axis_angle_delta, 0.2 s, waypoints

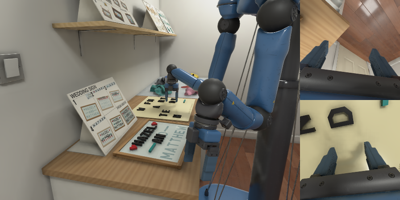R 361 -464 48, 0 1 -100, -96 29 1, 63. L 374 435 108, 17 12 -98, -30 95 6, 94. Base. Camera 501 944 463, 1 -96 -28, -100 -1 -2

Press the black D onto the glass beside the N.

right position: -1.2 -6.4 -0.7; rotation: -0.94 0.23 0.24 0.5
left position: 0.0 0.0 -0.1
base: 0.1 0.1 0.0
